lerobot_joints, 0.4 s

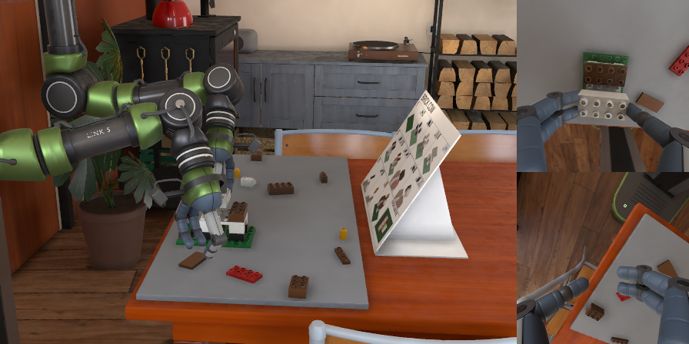R joints -21 -8 110 -39 -91 -109, 428 -160 119, -1 0 -100, -58 82 0, 34, tips 0 -26 130, 12 25 131, -12 25 130. L joints -4 -6 107 40 -97 98, 420 130 108, 0 1 -100, -3 -100 -1, 57, tips 0 37 138, 12 -37 139, -12 -37 139. Torso joints 692. Base. Camera 605 -1157 610, -8 94 -33, 100 8 0
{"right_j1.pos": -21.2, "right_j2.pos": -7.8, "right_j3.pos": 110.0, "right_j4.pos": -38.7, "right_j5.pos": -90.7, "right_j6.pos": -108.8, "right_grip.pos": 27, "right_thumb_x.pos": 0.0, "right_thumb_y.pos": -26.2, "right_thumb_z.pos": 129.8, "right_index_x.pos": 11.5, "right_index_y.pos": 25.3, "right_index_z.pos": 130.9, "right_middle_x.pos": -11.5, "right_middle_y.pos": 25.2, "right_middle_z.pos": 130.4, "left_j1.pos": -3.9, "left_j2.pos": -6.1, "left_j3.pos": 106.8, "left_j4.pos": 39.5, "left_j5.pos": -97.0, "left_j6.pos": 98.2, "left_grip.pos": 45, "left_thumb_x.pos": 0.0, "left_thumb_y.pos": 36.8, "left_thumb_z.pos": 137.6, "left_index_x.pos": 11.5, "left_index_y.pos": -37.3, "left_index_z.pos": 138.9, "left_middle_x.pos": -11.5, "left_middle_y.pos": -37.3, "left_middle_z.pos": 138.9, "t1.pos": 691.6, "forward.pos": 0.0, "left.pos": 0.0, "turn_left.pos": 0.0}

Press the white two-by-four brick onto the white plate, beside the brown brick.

{"right_j1.pos": -21.2, "right_j2.pos": -7.8, "right_j3.pos": 110.0, "right_j4.pos": -38.7, "right_j5.pos": -90.7, "right_j6.pos": -108.8, "right_grip.pos": 27, "right_thumb_x.pos": 0.0, "right_thumb_y.pos": -26.4, "right_thumb_z.pos": 129.9, "right_index_x.pos": 11.5, "right_index_y.pos": 25.5, "right_index_z.pos": 131.0, "right_middle_x.pos": -11.5, "right_middle_y.pos": 24.8, "right_middle_z.pos": 129.9, "left_j1.pos": -4.4, "left_j2.pos": -5.6, "left_j3.pos": 104.1, "left_j4.pos": 38.7, "left_j5.pos": -94.8, "left_j6.pos": 97.3, "left_grip.pos": 34, "left_thumb_x.pos": 0.0, "left_thumb_y.pos": 10.1, "left_thumb_z.pos": 127.9, "left_index_x.pos": 11.5, "left_index_y.pos": -14.9, "left_index_z.pos": 133.0, "left_middle_x.pos": -11.5, "left_middle_y.pos": -14.9, "left_middle_z.pos": 132.9, "t1.pos": 691.6, "forward.pos": 0.1, "left.pos": -0.2, "turn_left.pos": 0.0}
